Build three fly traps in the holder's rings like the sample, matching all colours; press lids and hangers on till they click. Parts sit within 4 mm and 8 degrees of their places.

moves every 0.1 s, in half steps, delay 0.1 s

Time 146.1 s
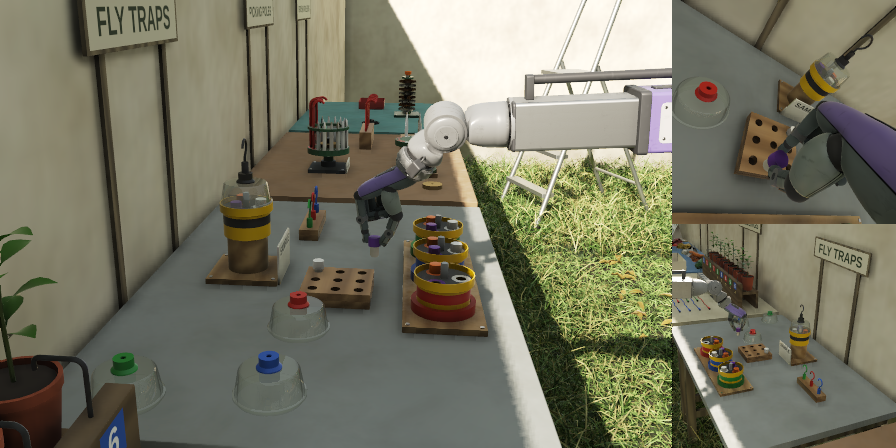C517 R522589534500600500415500552000t515532621i516563622m507532573r492529566l483531557e573538520

R609502439499532498500
R590512452499526498500
R561522468499516498500
R532522483499508498500
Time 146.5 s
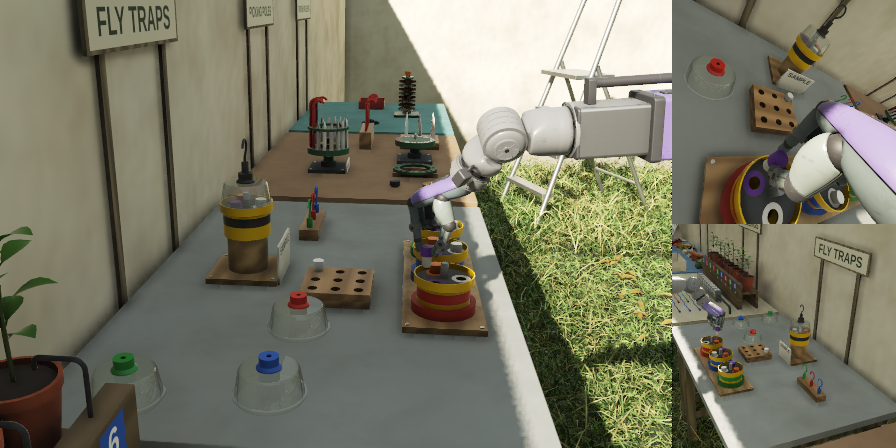C517 R540591523500600500425500566001t515532621i516563622m507532571r492529565l483531557e589539508

hold
hold
hold
R500500500500500500500
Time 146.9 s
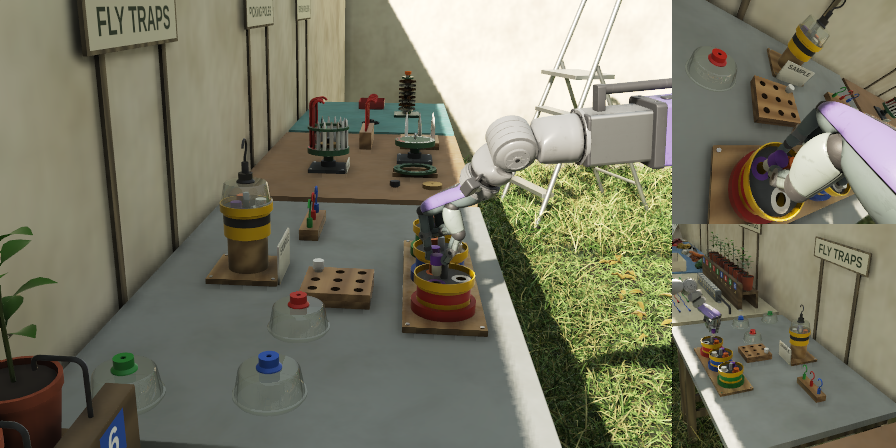C517 R542593523500600500426500567001t515532621i516563622m507532571r492529565l483531557e590540507

hold
R502504499503500501500
R502514499506500500500
R502524499508500499500
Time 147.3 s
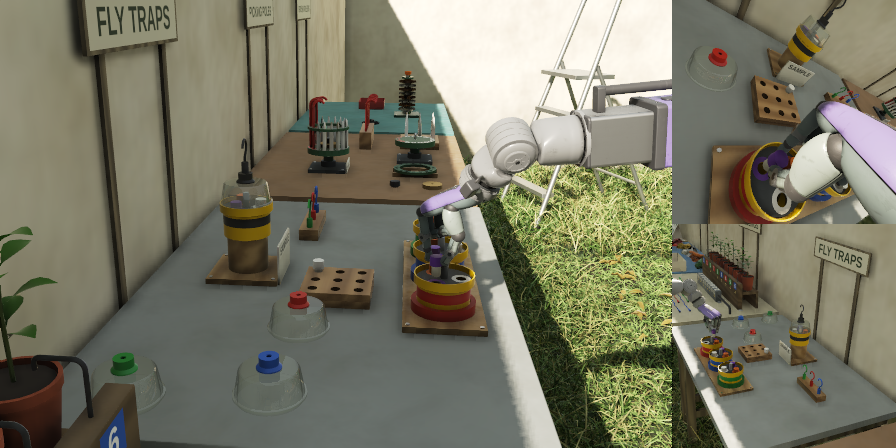C517 R542595522500600502426499567001t515532621i516563622m507532571r492529565l483531557e590542506

R502530499
R503530501
R503526503
R503518503t501512496m500500499
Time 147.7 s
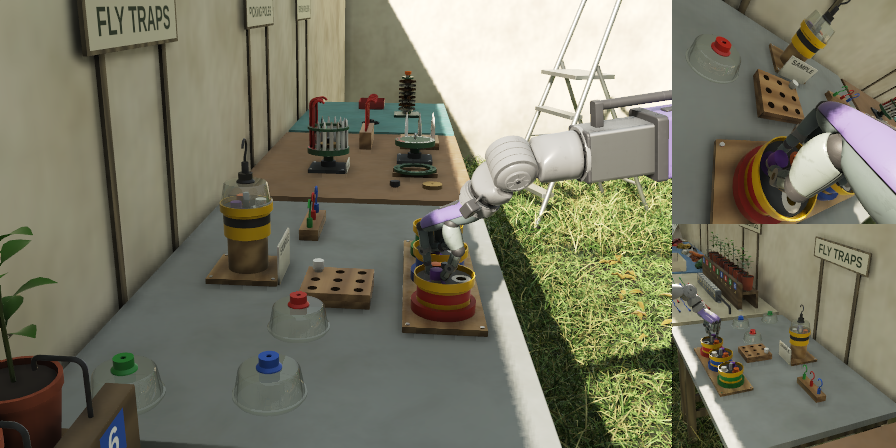C517 R542600522500600504426497567001t515532621i516563622m507532571r492529565l483531557e589546505

hold
hold
hold
Rt501506499i501493499r500500499
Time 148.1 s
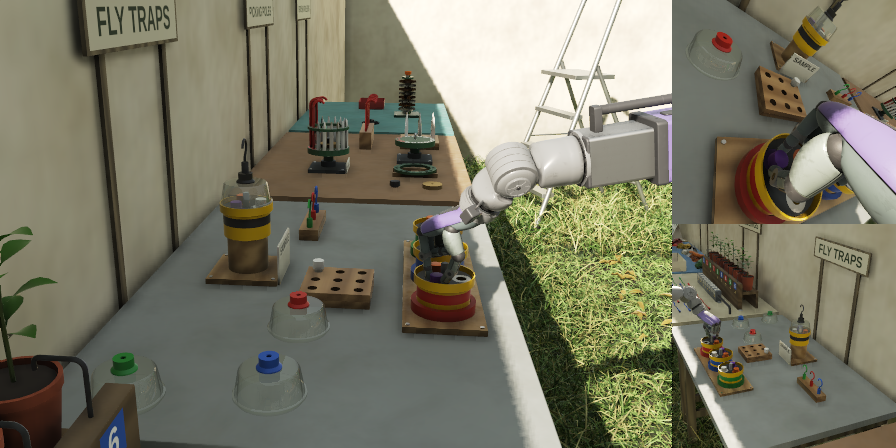C517 R542602523500600504426497567001t515532621i516563622m507532570r492529565l483531557e590548505

Rt501500500i500501500r500500499l500500499
R503498501t500499500r499500500l500500499
Ri500501500r499500500l500500501
Rt500499500r500500501l500500501
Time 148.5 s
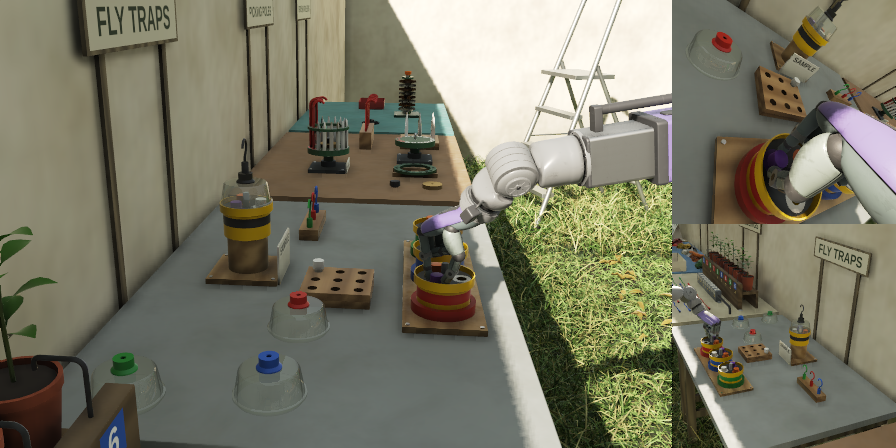C517 R542602523500600504426498567003t515530622i516565623m507532570r492528565l483531556e590548505

R500498500t500499500i500501500r501500500
Rt500497500i500504500
R501494502t500497500r500500499
R499478504t500496500m500500503r499500502l500500502
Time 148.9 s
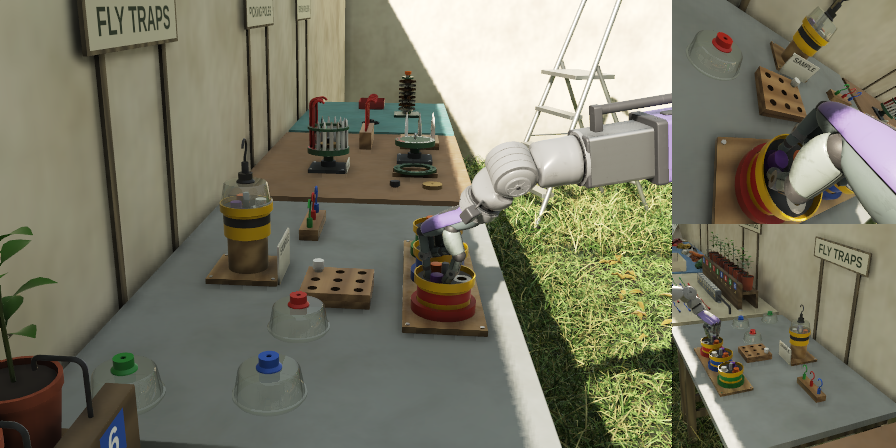C517 R542601522500600504426498567007t515528622i516568623m507532570r493528565l483531557e590548505

R492460509m500501507r499501505l500500506
R471450526t500498500m500501506l500501510
R444450548i499501500m500503510l500501507
R417464567498500501500m500502506r500502505
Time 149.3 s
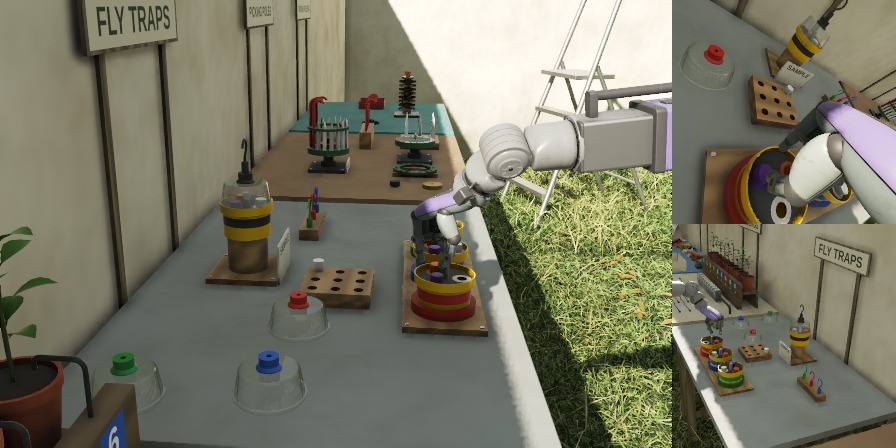C517 R536593527501600504426498567011t515525622i515569623m507533578r492530571l482531564e584541509

R402482580496500501500m500502506r499502505l500501502
R396498587496500501500r500501503l500501502
R396510587m499501503r500501503l500501502
R397520584496500501500m499501503r500500502l500501502
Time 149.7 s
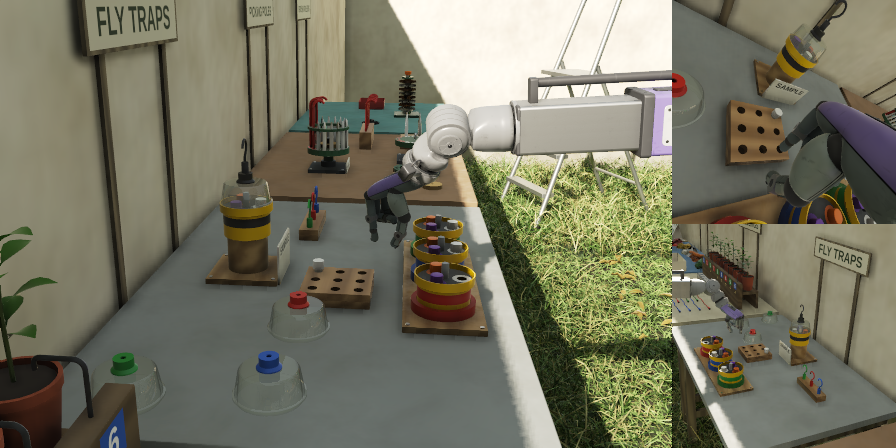C517 R515592544501600501426500567012t515525622i515570623m507535584r492531575l482532566e563540524

R399528583r500500503l500501504
R406534579m500501502
R419538566499500503500r500500501
R443538546
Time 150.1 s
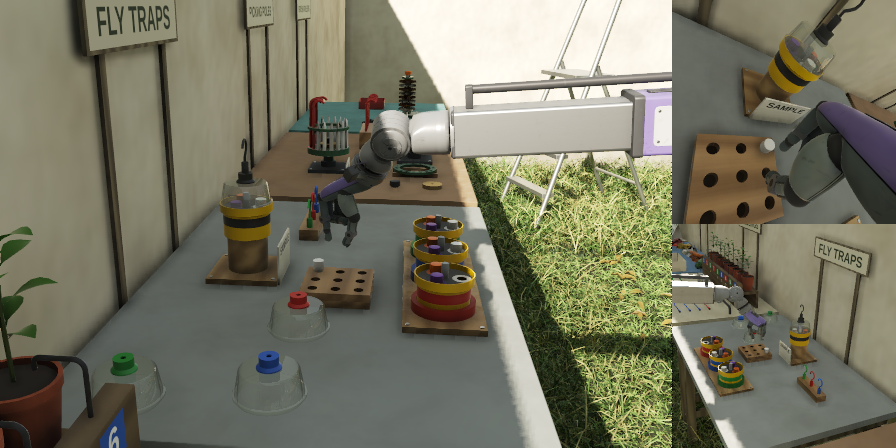C517 R496598559501600499426501567013t515525622i515570623m506536586r492531578l482533570e543545539

R467534528
R487520513
hold
hold
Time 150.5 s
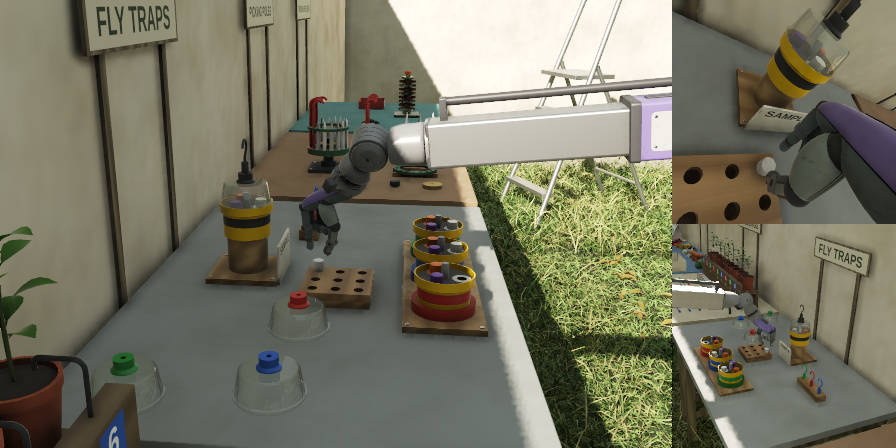C517 R491603563501600499426501567013t515525622i515570623m506536586r492531578l482533570e539550542

hold
hold
R501510497
R503520497503500501500
R504526499
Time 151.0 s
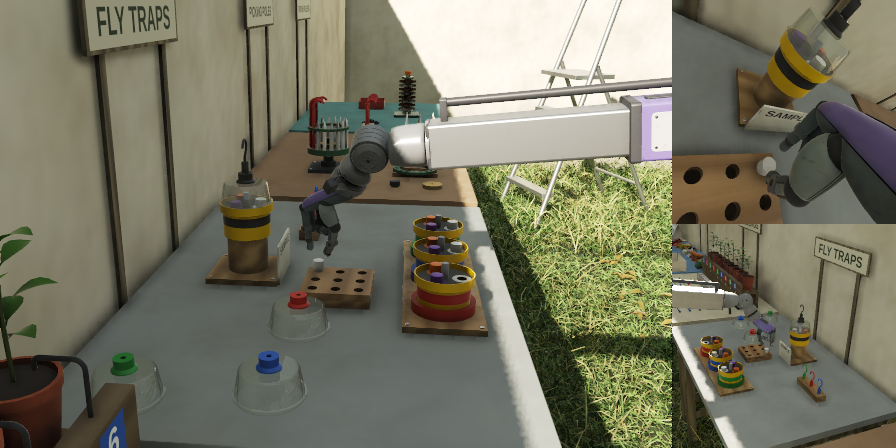C517 R491605562500600500426501568013t515525622i515570623m506536586r492531578l482533570e539552542

R502524499
R503520501
R503516501
R503508501
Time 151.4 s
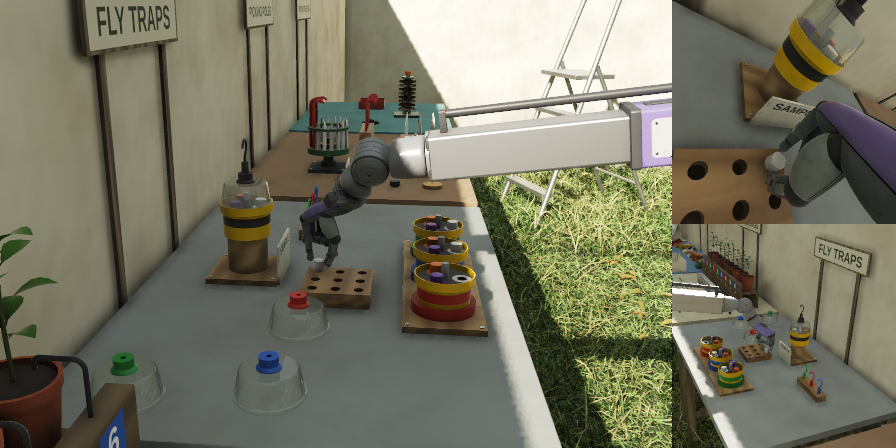C517 R492610562500600500426500568013t515525622i515570623m506536586r492531578l482533570e539556541

hold
hold
Rt500501500i500497500
Rt501504500i501494499
Rt500504500i501494499
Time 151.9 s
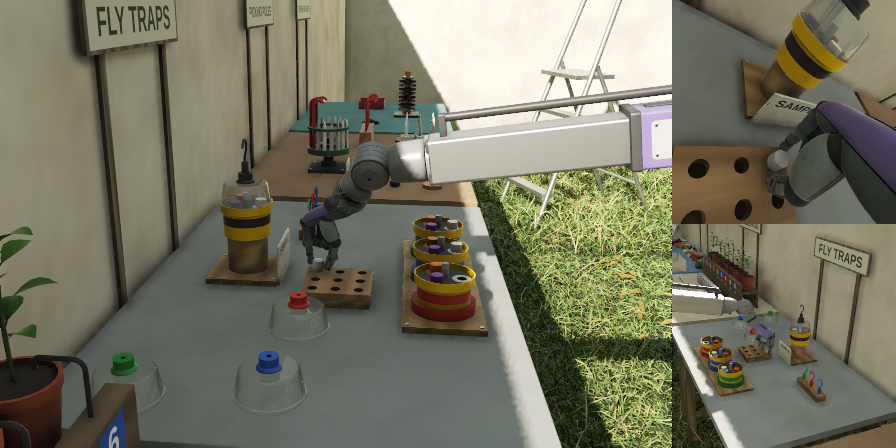C517 R492610562500600500426500568010t515526622i515567623m506536586r492531578l482533570e539556541

Rt500504500
Rt500504500i500501500
Rt500501500i499504501
Rt500504499i500501500m500499499r500500499
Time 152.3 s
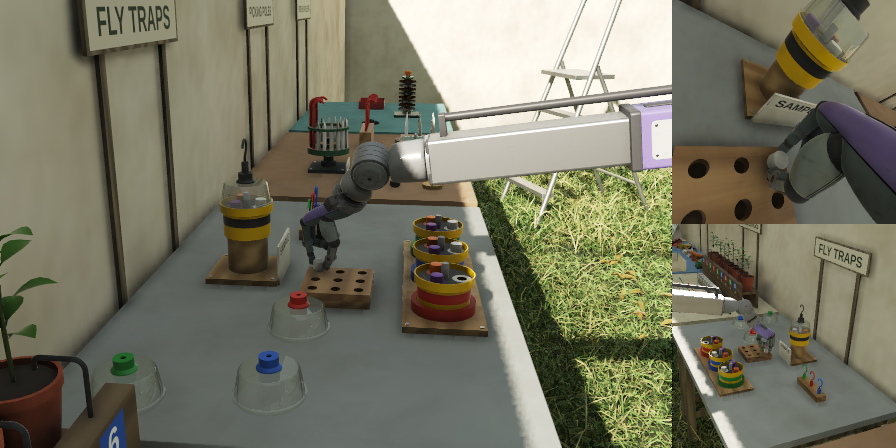C517 R492610562500600500426500568006t515530622i515566622m506537587r492531578l482533570e539556541

Rt501510497i501492499m500498496r500499496l501499497
R500496500t501515495i502485497m500498496
R500478500m500498496r500499496l502499496
R504456499t501513496i502486497m500498496r500499496l502500496
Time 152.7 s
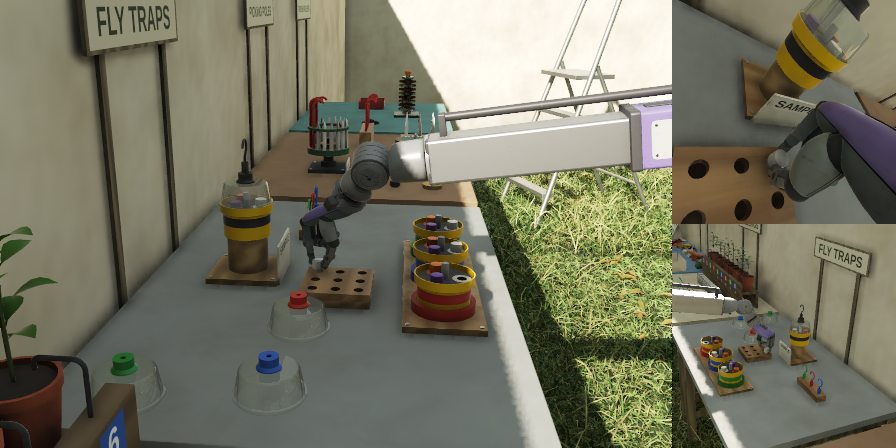C517 R491609562500600501426500568001t515533621i515565623m506534583r492530575l482532567e539555541

R513432496500504500500m500498496r500499496l502500496
R523418488500510500500m501499496r500499496l501499496
R550418473500520500500m501499496r500499496l500499496
R577424458500530500500m500499496r500499496l500499496
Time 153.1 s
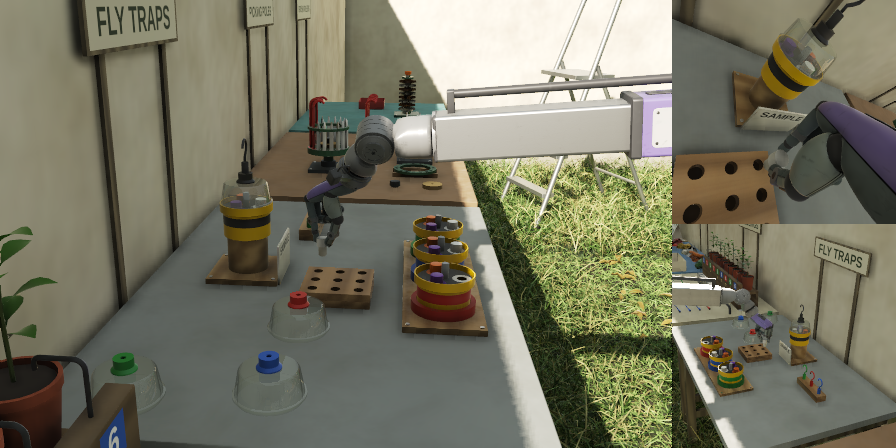C517 R496595560500600501431499572000t515533621i515565623m507533578r492529571l484531562e543543537

R598436445498538501500m500499496r500499496l500500497
R607450440497544499500m500499496r500499496l500500497
R610460437499546498500m500500496r500500496
R612470436499546498500
